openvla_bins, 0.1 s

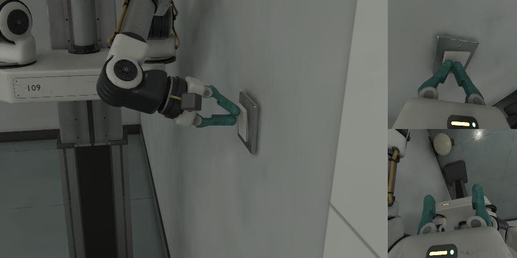R -250 -239 778, -1 93 36, -98 6 -17, 72. L 62 -25 764, 92 26 30, -34 89 29, 0. Camera 1463, 1 -93 -36

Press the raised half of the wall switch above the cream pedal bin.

127 128 128 128 128 128 255 130 128 128 128 128 128 1
